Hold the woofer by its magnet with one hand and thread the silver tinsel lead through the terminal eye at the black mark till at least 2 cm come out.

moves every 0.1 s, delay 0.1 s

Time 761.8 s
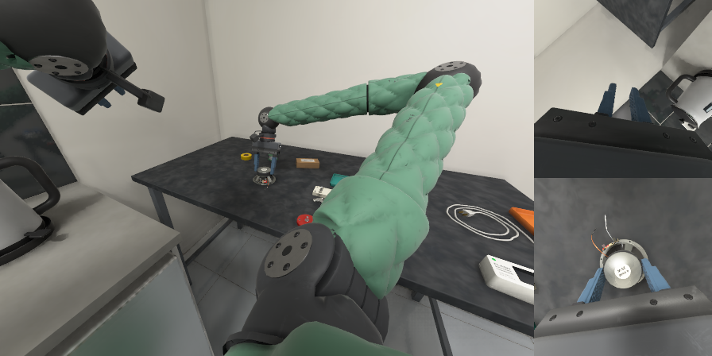C529 R498584420491597478408500538063e609501369 L426504344452534580444558441025e367489207

hold
R501498499500500500529
R501498499
hold
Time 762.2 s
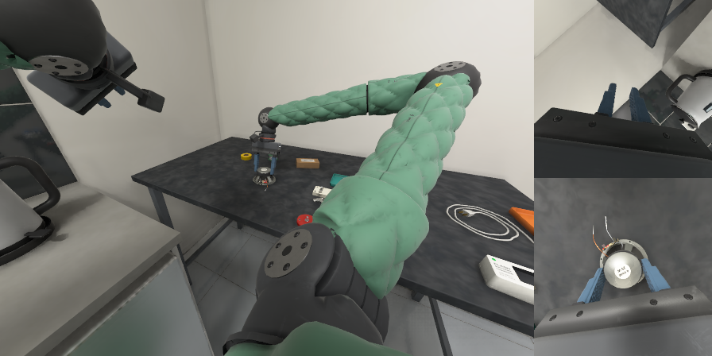C529 R498584421491597478408500538069e609501369 L426504344452534581444558441025e367489208

hold
hold
hold
R500496499
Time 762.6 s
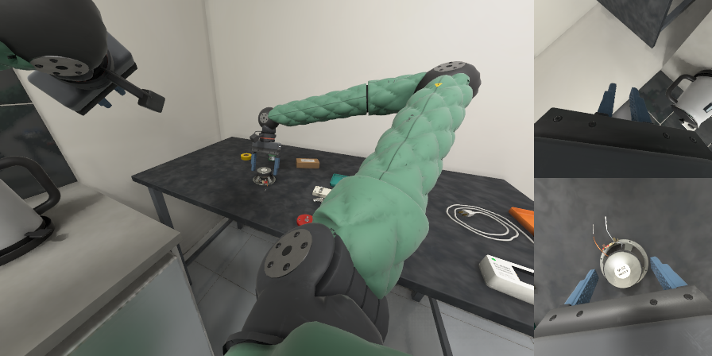C529 R498584421491597478408500538092e609501369 L426504344452534581444558441025e367489208

R500492498
R501487498
R501478499
R501468499
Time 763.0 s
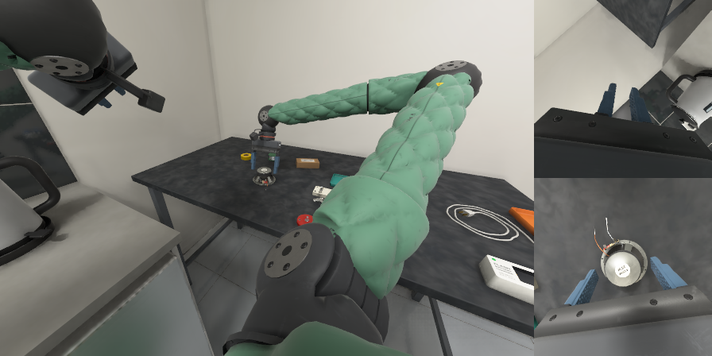C529 R498581420491597478408500538092e609501369 L426504344452534581444558441025e367489208

R500457498
R500453498
R500461499
R501474499
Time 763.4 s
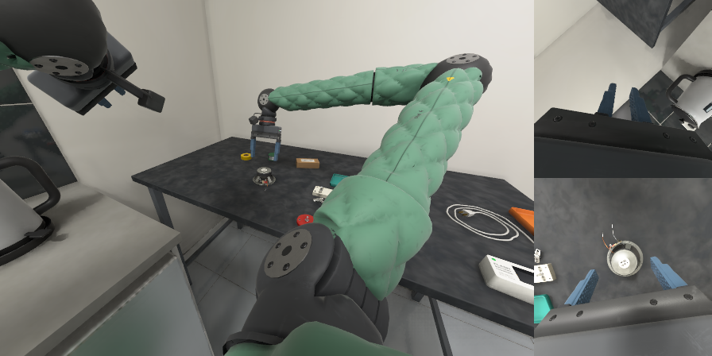C529 R498565420491597478408500538092e609498366 L426504344452534581444558441025e367489208

R501487499
R501494499
hold
hold
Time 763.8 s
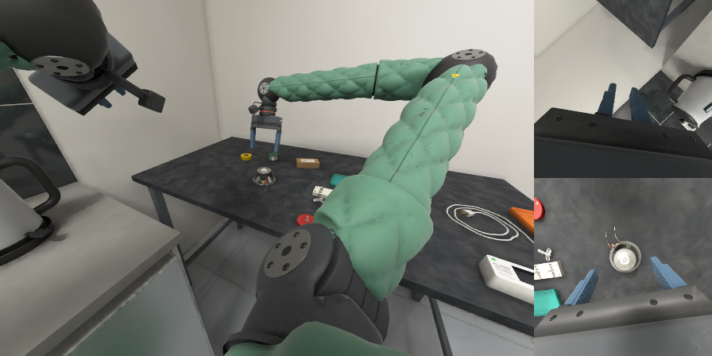C529 R498558421491597478408500538092e609496365 L426504344452534581444558441025e367489208

hold
hold
hold
hold
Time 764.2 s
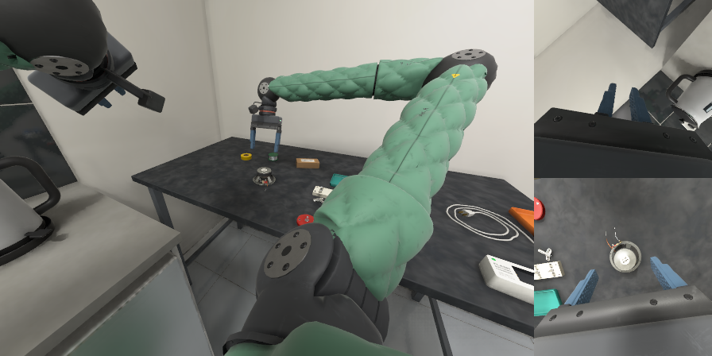C529 R498558421491597478408500538092e609496365 L426504344452534581444558441025e367489208

hold
hold
hold
hold
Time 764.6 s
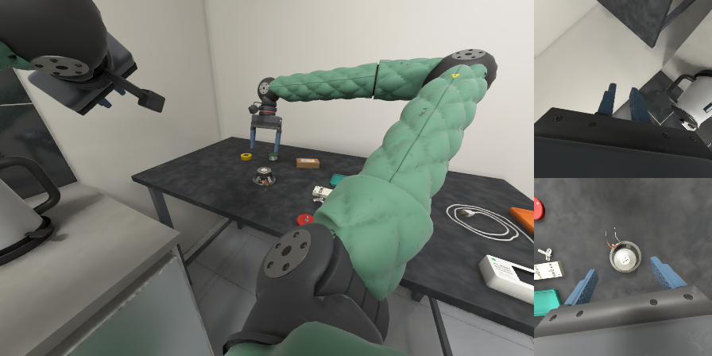C529 R498559421491597478408500538092e609496365 L426504344452534581444558441025e367489208

done
